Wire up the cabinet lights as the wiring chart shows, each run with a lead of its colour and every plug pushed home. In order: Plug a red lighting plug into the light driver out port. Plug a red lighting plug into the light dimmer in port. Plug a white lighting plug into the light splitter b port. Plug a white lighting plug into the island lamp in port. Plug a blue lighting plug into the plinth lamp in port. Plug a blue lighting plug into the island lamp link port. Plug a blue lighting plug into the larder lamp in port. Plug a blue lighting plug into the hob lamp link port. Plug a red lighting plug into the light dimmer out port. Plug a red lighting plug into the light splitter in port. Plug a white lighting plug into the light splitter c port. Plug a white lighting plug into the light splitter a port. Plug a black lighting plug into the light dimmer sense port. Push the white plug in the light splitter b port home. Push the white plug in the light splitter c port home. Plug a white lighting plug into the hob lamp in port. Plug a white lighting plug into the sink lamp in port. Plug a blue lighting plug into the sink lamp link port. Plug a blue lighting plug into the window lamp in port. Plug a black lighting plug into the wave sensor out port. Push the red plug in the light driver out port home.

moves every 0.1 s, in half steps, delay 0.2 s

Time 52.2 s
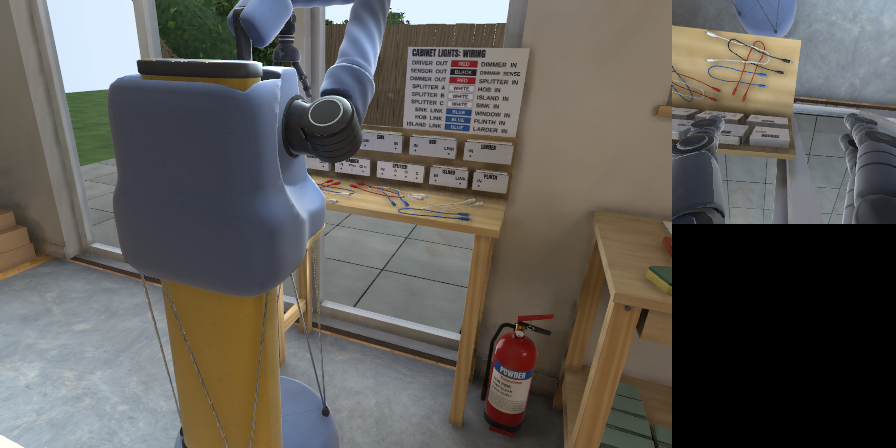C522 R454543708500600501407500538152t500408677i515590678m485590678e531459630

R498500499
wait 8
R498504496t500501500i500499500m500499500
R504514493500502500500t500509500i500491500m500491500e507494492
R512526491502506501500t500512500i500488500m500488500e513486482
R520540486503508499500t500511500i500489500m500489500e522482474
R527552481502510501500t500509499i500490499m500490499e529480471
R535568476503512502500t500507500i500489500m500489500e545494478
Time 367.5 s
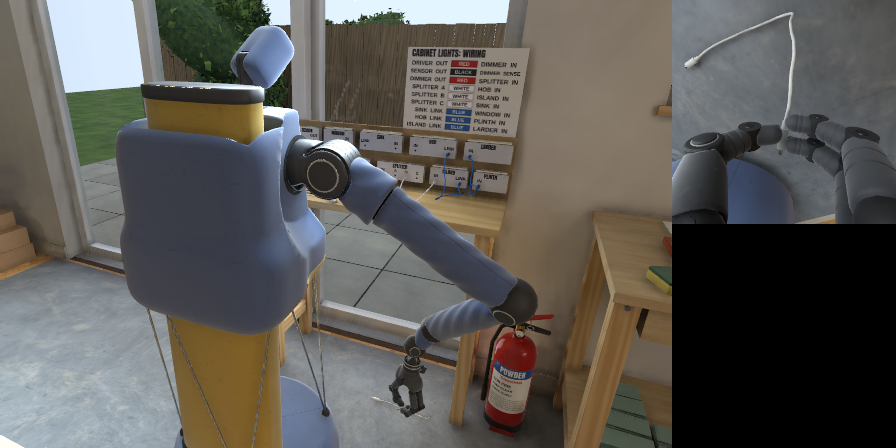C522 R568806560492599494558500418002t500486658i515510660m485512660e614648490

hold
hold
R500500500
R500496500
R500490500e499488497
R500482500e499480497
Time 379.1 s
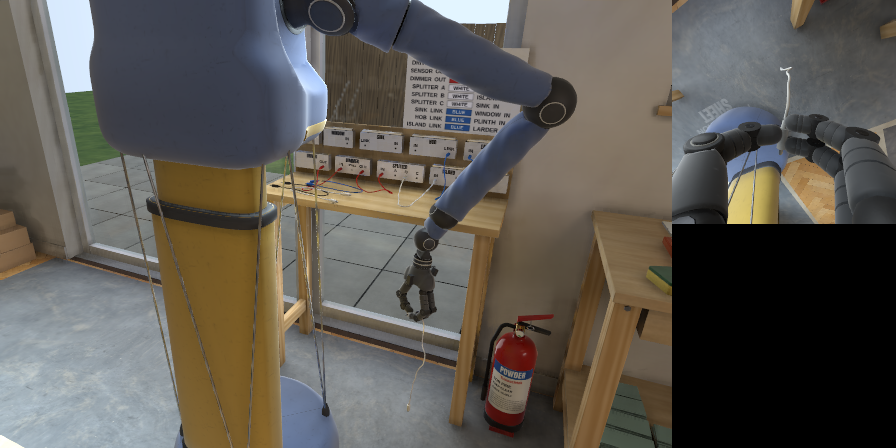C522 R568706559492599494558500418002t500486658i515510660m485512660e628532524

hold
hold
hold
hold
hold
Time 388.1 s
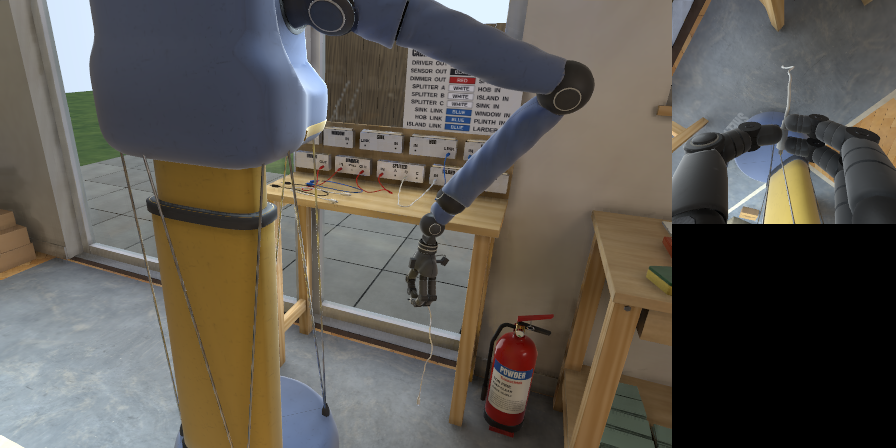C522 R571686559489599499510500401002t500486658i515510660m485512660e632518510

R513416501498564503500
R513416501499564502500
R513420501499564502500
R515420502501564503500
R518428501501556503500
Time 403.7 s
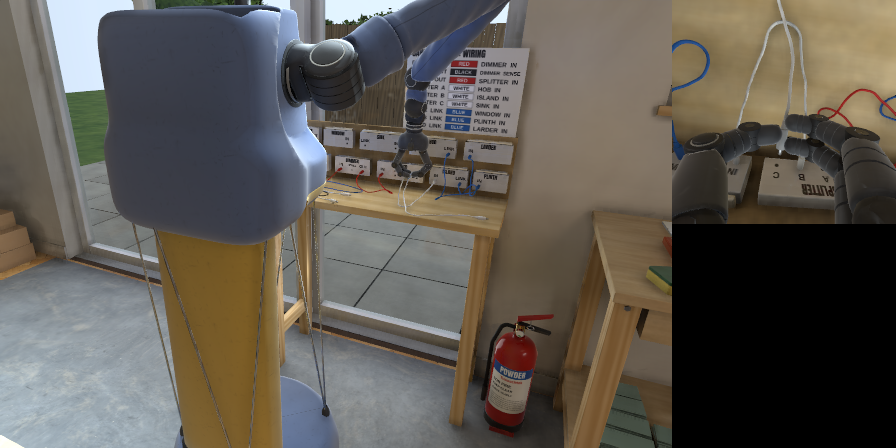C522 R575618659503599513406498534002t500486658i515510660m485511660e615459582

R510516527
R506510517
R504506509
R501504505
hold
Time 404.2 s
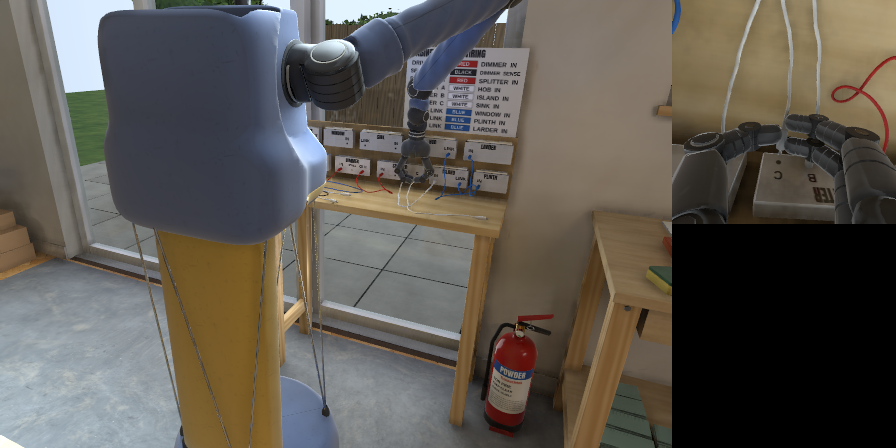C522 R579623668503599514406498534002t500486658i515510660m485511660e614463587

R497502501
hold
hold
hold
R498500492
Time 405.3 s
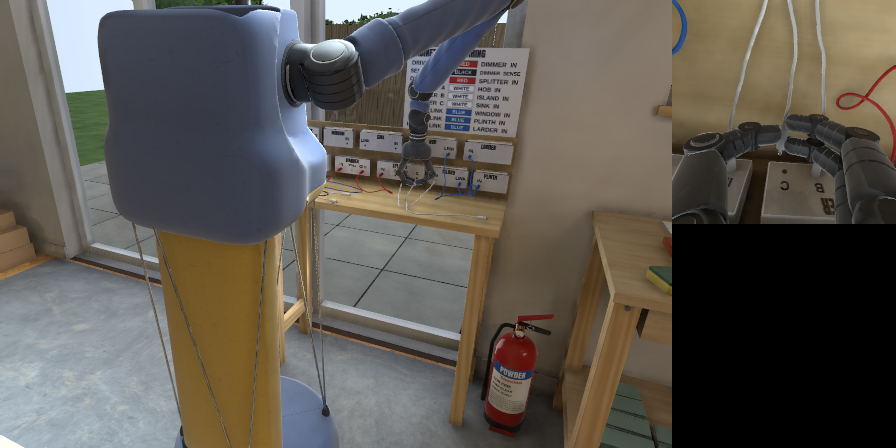C522 R580626661504599511408499539002t500486658i515510660m485511660e615463585

R499524490
R498514499
hold
hold
hold
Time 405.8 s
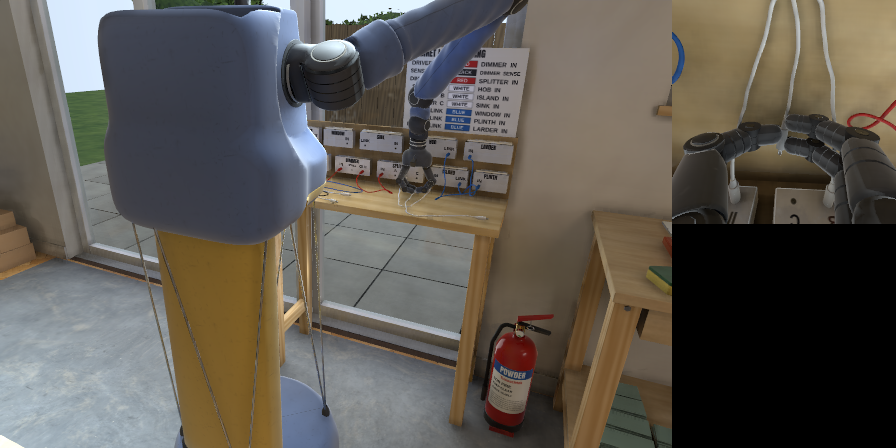C522 R580631658504599509409500541002t500486658i515510660m485511660e616466587

R497502498
R497506498
R497510498
R496512500
R497510501
R498508499
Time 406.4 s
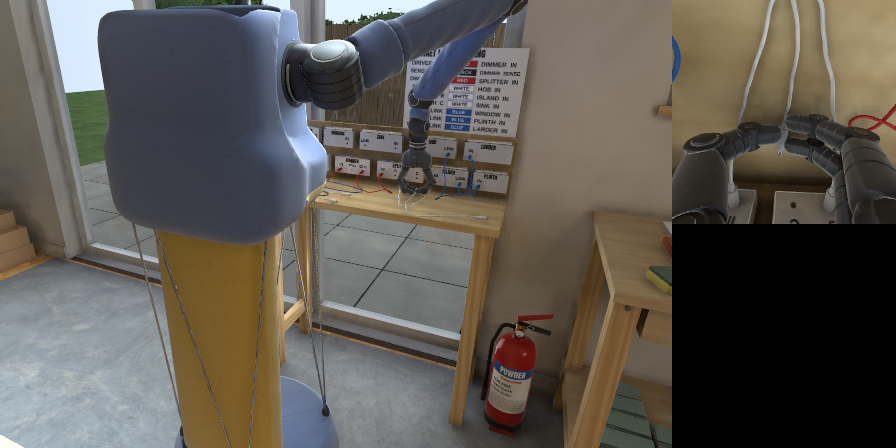C522 R579632658504599509409500541002t500486658i515510660m485511660e616467588

R498506499
R497506498
R498500499
hold
hold
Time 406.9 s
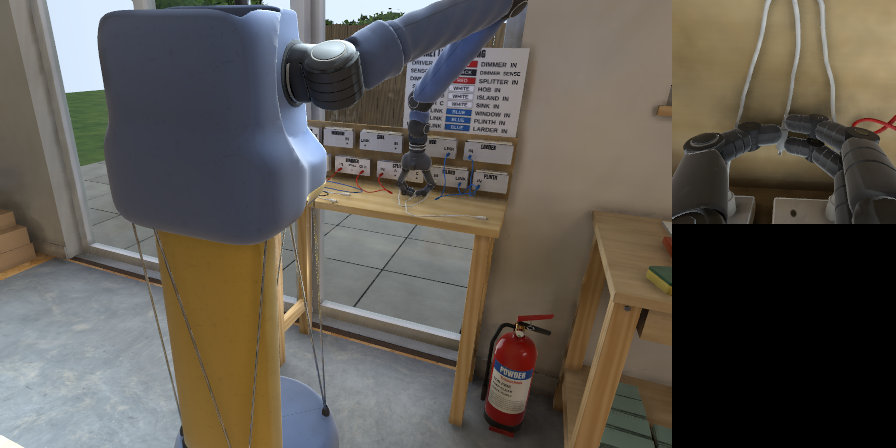C522 R579634658504599509409500541002t500486658i515510660m485511660e616468588

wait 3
Rt500514492i500488494
R497500498t500510494i500492495m500491495
Rt500501498i500501498m500500498
Rt500493501i500509500m500508500
Rt500491502i500511500m500509500
Rt500491502i500511501m500509500
Rt500496500i500505500
Ri500501500m500504500
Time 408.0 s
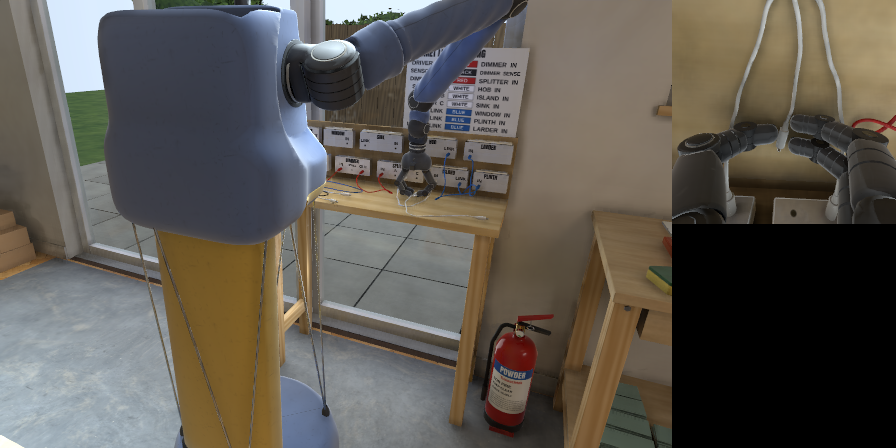C522 R579634658504599509409500541020t500478659i515521660m485520660e616468588

hold
hold
hold
R497498498500508500500m500499500
R497496498500518500500
R497498498500522500500t500501500
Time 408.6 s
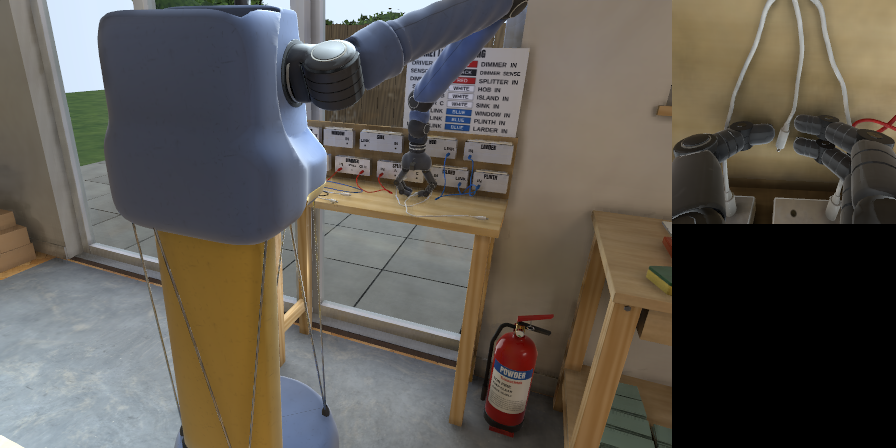C522 R579633657505599509410500545022t500477659i515521660m485522660e616468588

R495500497500520500500m500499500
R497502498500512500500
R498502499m500499501
R498502499
hold
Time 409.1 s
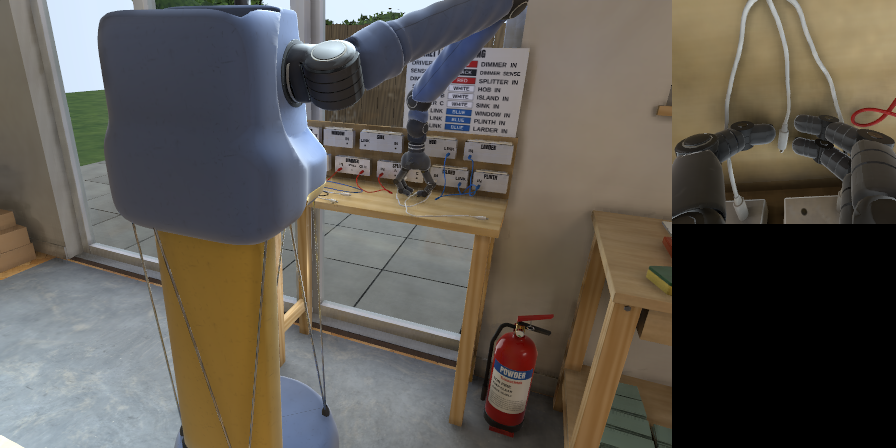C522 R579633657505599509416500554020t500478659i515521660m485521661e616469588

hold
R497502498t500504500i500495500m500494499
hold
R497502498t500504500i500495500
R497502498t500503500i500495500m500495500
Rt500503500i500495500m500495500
Rt500503500
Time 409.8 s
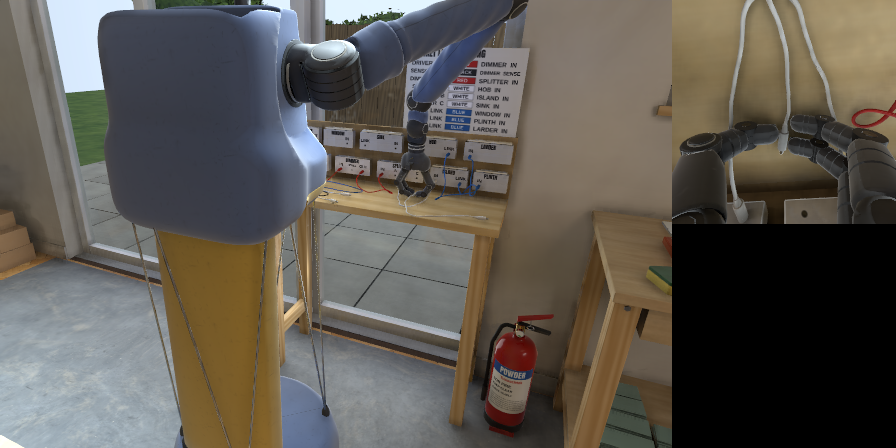C522 R579634657505599509416500554009t500483659i515515660m485514660e616469588

R498502499t500504500i500495500m500495500
Rt500499500i500495500m500501500
Rm500501500
Ri500495500
Ri500495500
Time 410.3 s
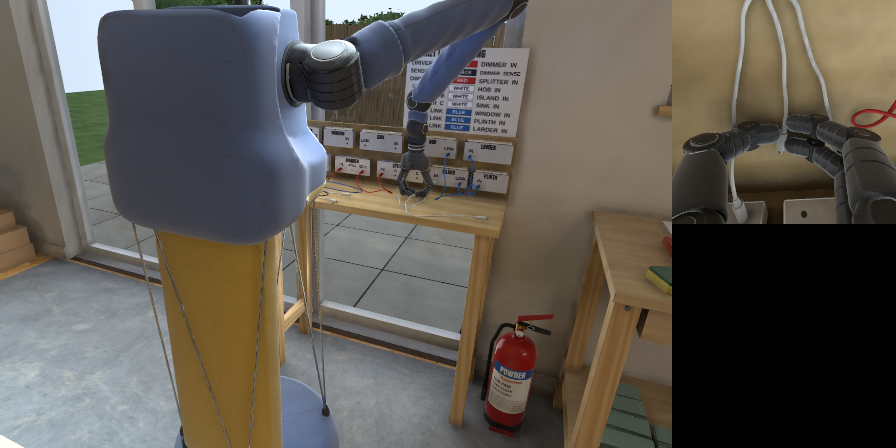C522 R579634657505599509416500554005t500483659i515510660m485512660e616469589

Ri500495500
Ri500495500
Rt500504498i500499499m500498499
Rt500505498i500499499m500497499
hold
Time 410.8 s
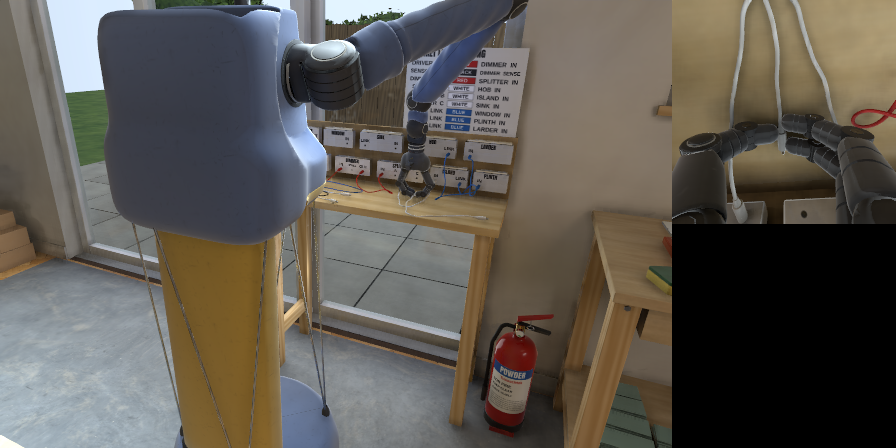C522 R579634657505599509416500554004t500482659i515505660m485513660e616469589

hold
hold
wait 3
R497496498t500504498
R497486498
R498472499501498498500
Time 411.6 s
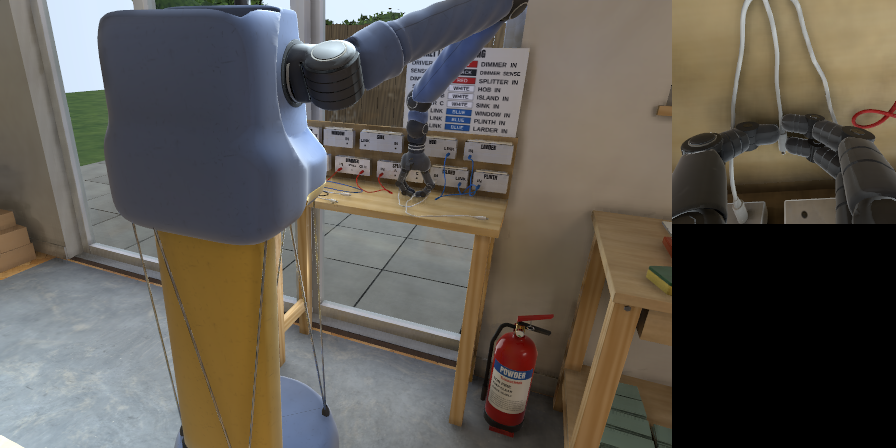C522 R579634657505599509416500554003t500484659i515506660m485513660e616469588

R496460502502496501500m500496498
R489452503502494501500
R484452507502494501500
R484466516500494500500
R488486525
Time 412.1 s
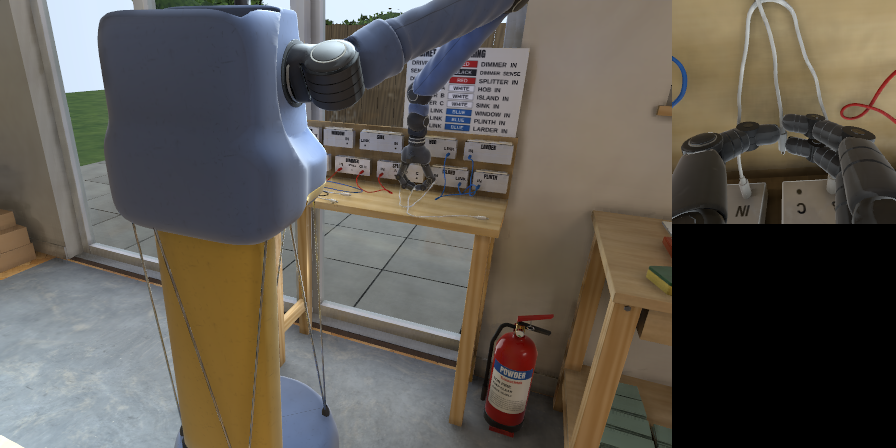C522 R578624657505599510414499552003t500484659i515507660m485513660e615462584

R500504532
R509512536
R511510532
R507506520
R503504511
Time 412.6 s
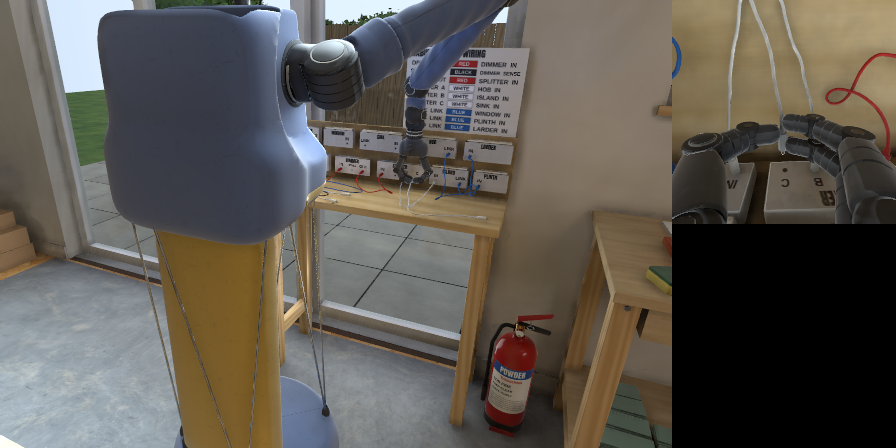C522 R577623665504599510413499550003t500484659i515507660m485513660e612462589

R500502507
R500500504
R499500502
hold
hold
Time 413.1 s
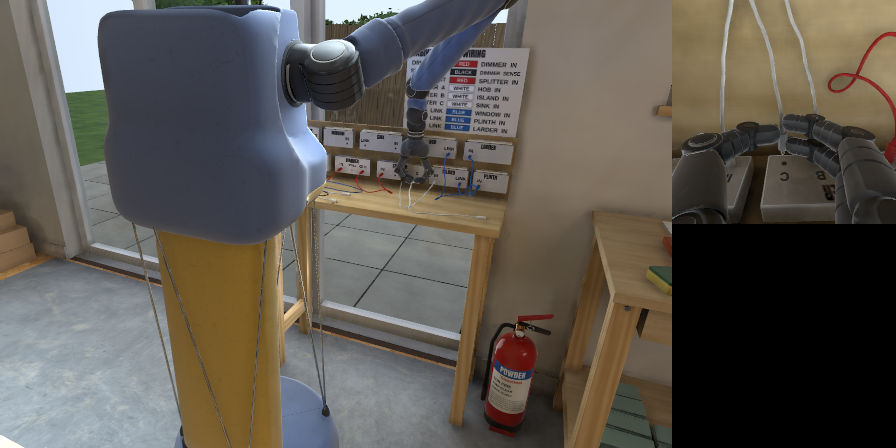C522 R579624668504599510413499550003t500484658i515507660m485512660e612463590

hold
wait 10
R499500502500498500500
R501498505499496502500
R502498508498494503500
R501498510
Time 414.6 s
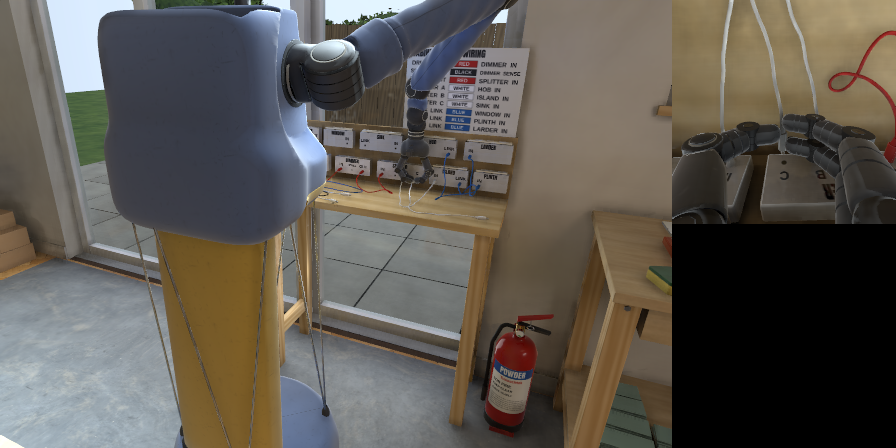C522 R579623669504599510413499549003t500484658i515507660m485512660e612463591

R501500510
R501500510
R502500508
R502500508
R501500505
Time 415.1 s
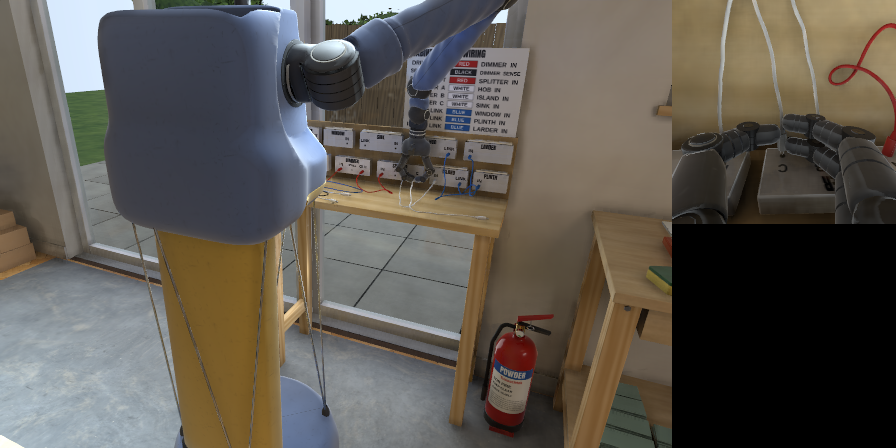C522 R580623672502600509412498547003t500484658i515507660m485512660e612463591

R500500507i500497498
R502502508t500504498m500496498
R503502511t500505498i500496498e507514500
R503500511m500495498e515524495
R505502515t500506498e514524496
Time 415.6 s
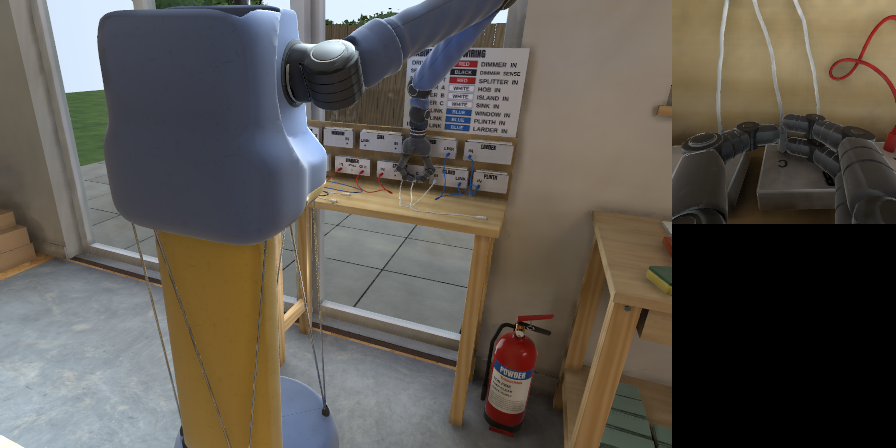C522 R581623673502600509412498547002t500485658i515507660m485512660e612464592

R505502515t500506497i500495497e509520501
R506500513t500507496i500494496m500494497e503512502
R498500499t500508496i500493496e496496502
Rm500493497
Rt500509495m500493496
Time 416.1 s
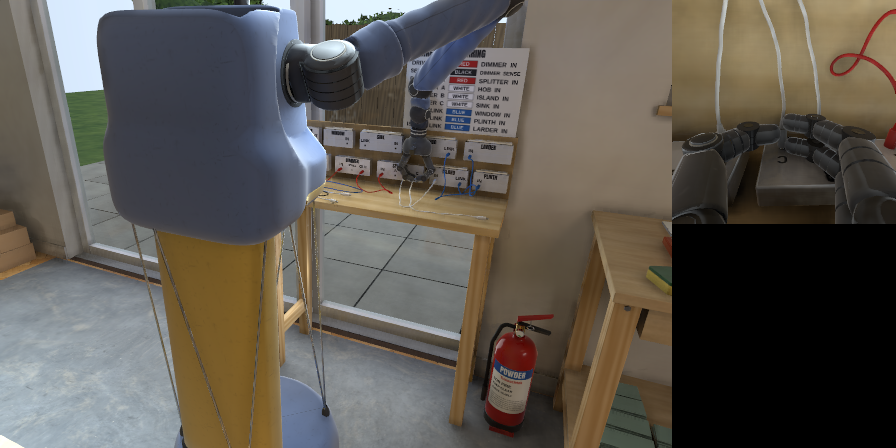C522 R581623674503599510411498546003t500485659i515507661m485512660e614467590

hold
Rt500510494i500491495m500492496
hold
R498500499500500500500
R501500498501496498500t500511493i500490494m500491495
R501498498501494498500
R502498501t500512493m500490495
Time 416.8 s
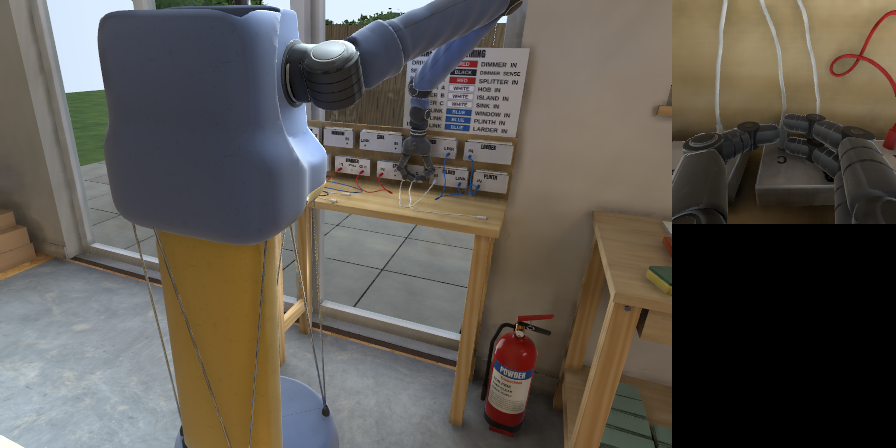C522 R581623674503599510410498544002t500485659i515507661m485512661e614466590

R501500505
R502500508t500513492i500489493m500489494
R504498509
R506498510t500514491i500488492
R506500513t500515491i500487492m500488493
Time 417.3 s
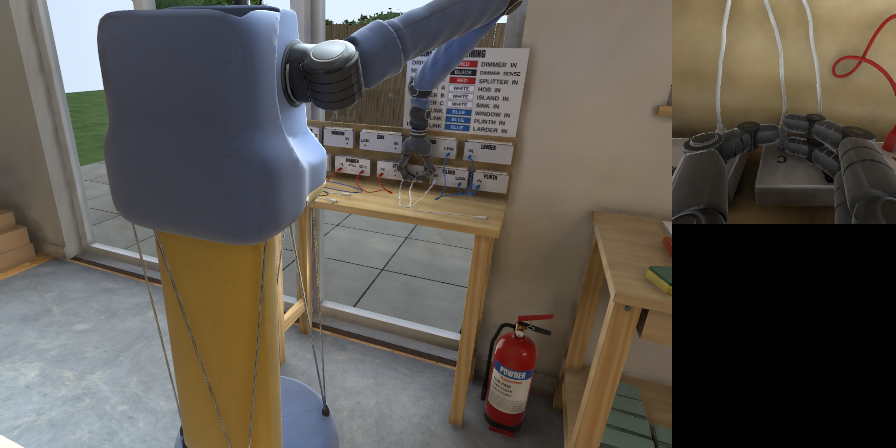C522 R581623674502599510410498543002t500485659i515507661m485511661e614466591

R508500514
R507500516
R498502499500500500500t500516490i500486492m500487493
R498500499500502500500
Rt500517489i500485491m500486492
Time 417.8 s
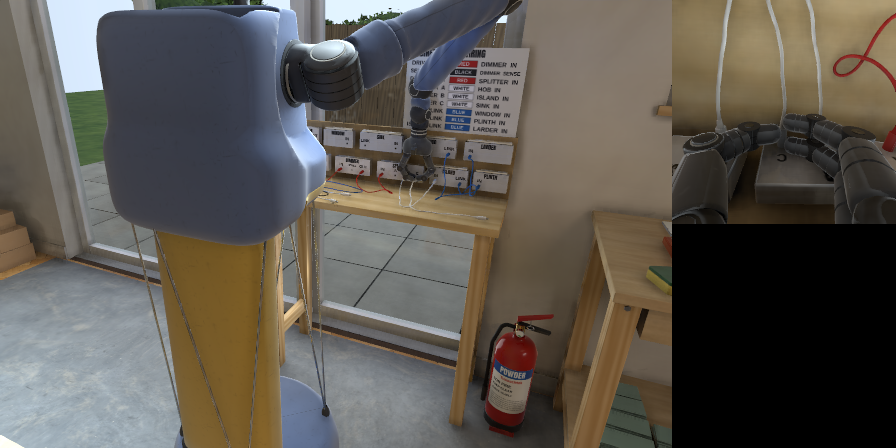C522 R581623674502599511409497541002t500485659i515508661m485511661e614466590

R499500502498504499500
R499500502t500518488i500484490
hold
Rm500485491
R500500500t500515490i500487492m500488493
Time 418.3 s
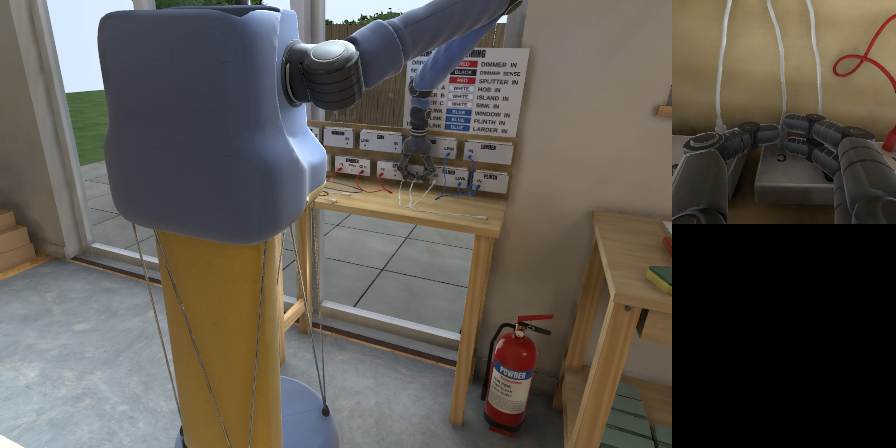C522 R581623674502599511409498542002t500485660i515507661m485511661e614466591

R498500499t500507495i500497496m500496497
R499500497498504499500t500499499i500506499m500503499
Rt500497499i500509499m500505499
Ri500509499m500505499
R497498501500502500500i500505500m500505500
R496498500501500498500
R496498495503496499500m500504501
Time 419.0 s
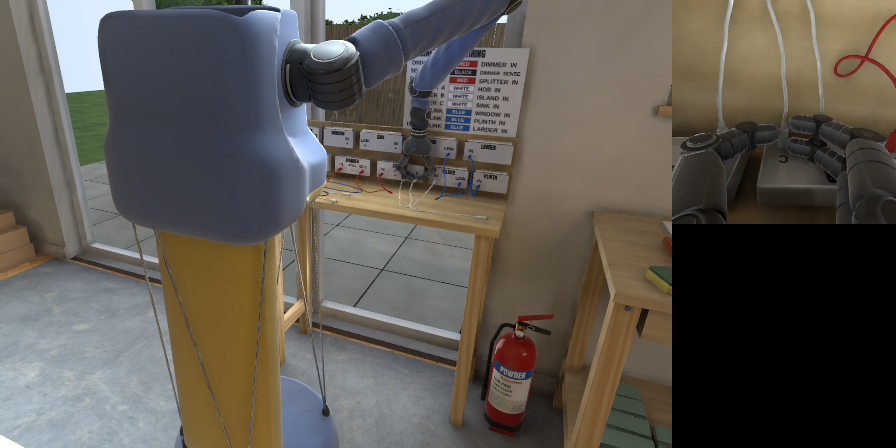C522 R582623674503599510410498543011t500482659i515516660m485514659e614466591

R497498494501494498500m500504501
R498498492m500501501
Rm500499500
R498500496t500501500m500498500
hold
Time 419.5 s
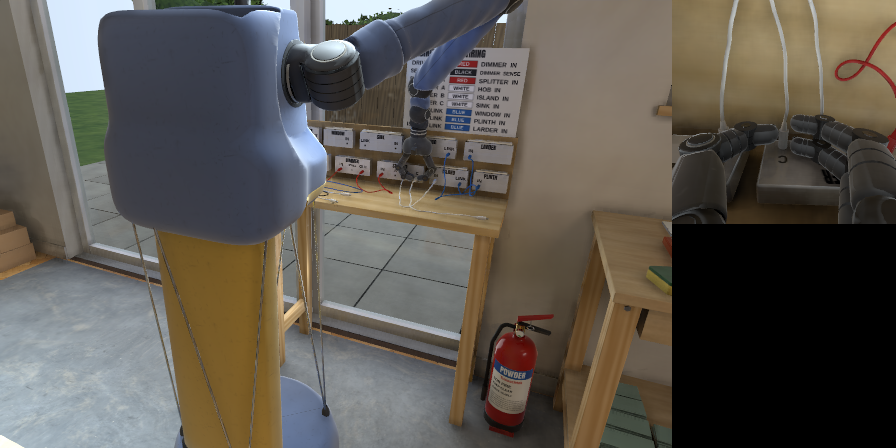C522 R581622673504599511409499541013t500482658i515517660m485518660e614465590

hold
R495500497502498501500t500501500i500499500m500499500
Rt500504500i500495500m500495500
R495500497503498499500t500504500
Rt500504500i500495500m500495500
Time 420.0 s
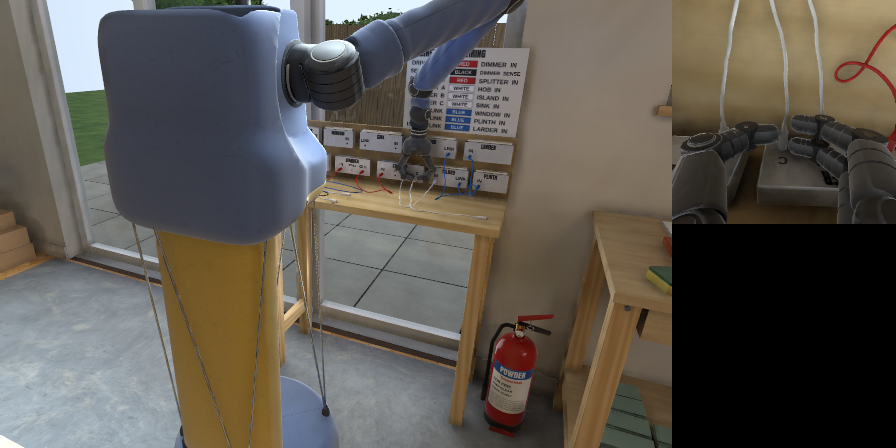C522 R581622673503599512408498540007t500485658i515514660m485514660e614465589

Rt500499500i500495500m500495500
Ri500495500m500500499
R497502501t500500499i500501500m500499499
R501502503t500507497i500497498m500495497
R501502505497500501500t500513493i500492495m500490495
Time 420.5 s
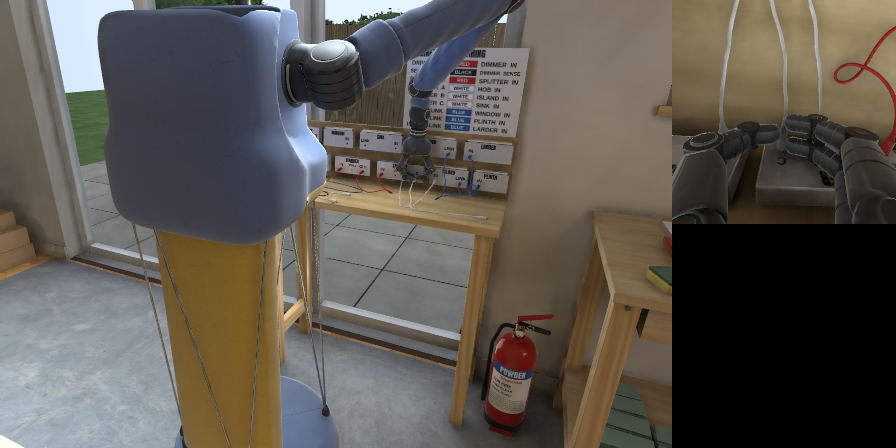C522 R581623673503599513408498539003t500485659i515509660m485512660e614465589

R501502505t500517490i500488493m500486493
R502502508m500485492
R503502511t500517489
R504502514i500490494m500484492
R504502514
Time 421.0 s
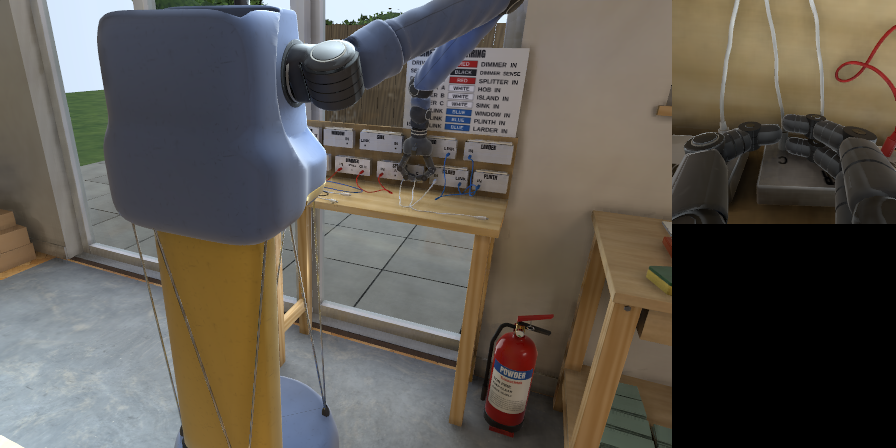C522 R582623673503599511408498539001t500486659i515507659m485513660e614466590

R504502516
R505502519
R498502499
hold
hold
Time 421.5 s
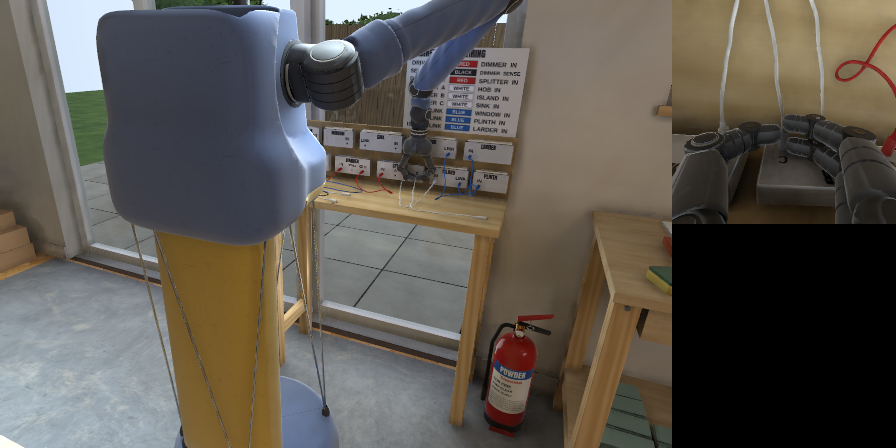C522 R582622673503599512408498540001t500486659i515507659m485513661e614466589

hold
hold
hold
R498500499500500500500
hold
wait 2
